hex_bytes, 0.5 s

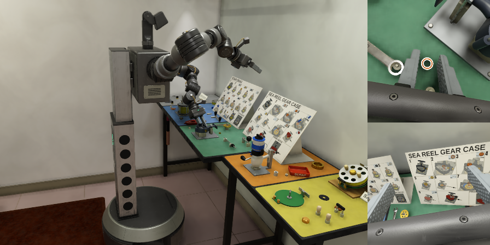R 341 207 1408, 74 50 45, 47 9 -88, 110. L 140 622 1668, 46 76 -46, -70 0 -71, 27. Base. Camera 642, 1 34 94, 100 -2 0

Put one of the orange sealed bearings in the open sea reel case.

8008008008008008000007FF801806800800800FF8800800800
